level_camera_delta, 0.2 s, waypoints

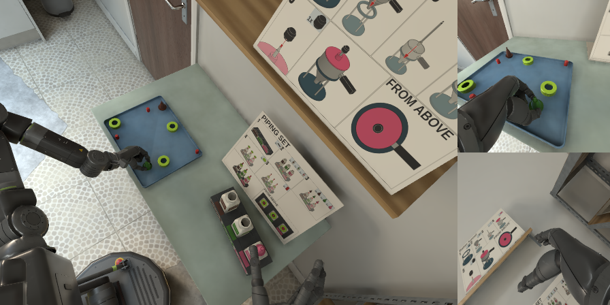R 169 514 44, 21 -11 97, 94 -26 -23, 96, tips 15 -12 123, 21 106 124, 4 106 125, -13 107 122, -28 104 102. L -199 1036 435, 50 86 -13, -25 0 -97, 7, tips 14 -32 124, 15 -65 125, 7 -44 71, -10 -40 63, -21 -39 57. Base. Camera 1067, 11 89 44, 99 -13 0

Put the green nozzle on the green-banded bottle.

R500500500500500500500 L515474491500502501493t501489496i501509498m500500497r500500497l500500498 B500500500
